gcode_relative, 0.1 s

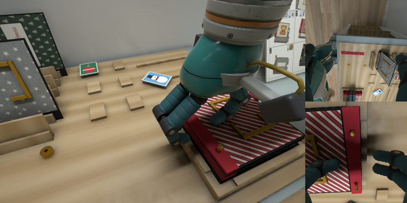R 292 -153 55, 2 0 -100, 1 100 1, 49, tips 0 -33 131, 12 32 133, -12 33 132. L 289 343 354, 1 0 -100, 100 0 1, 126, tips 0 75 145, 12 -74 147, -12 -74 147. Base. Head -22 42. Camera 186 -31 244, 69 -28 -67, -37 -93 0

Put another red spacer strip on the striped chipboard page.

T1 G91 G1 X-0.1 Y0.1 Z0.3 A0.0 B0.0 C0.0 S52.3
